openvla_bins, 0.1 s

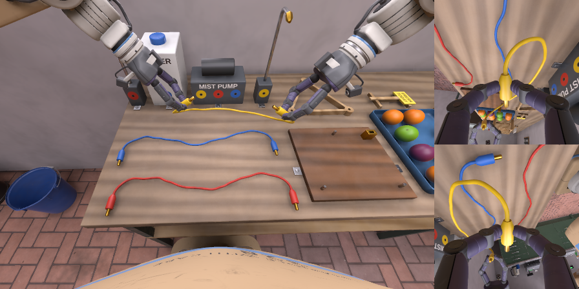R 165 -79 419, -61 59 53, -4 64 -77, 10, tips 0 -13 145, 0 14 146. L -92 -112 464, 55 52 66, -11 -73 67, 10, tips 0 12 145, 0 -15 146. Base. Head -2 54. Camera 1319, 0 -58 -82

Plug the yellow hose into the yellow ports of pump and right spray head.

130 126 134 122 144 146 1 128 128 128 128 128 128 132 126 136 118 118 109 0 128 128 128 128 128 128 128 128 128 128 128
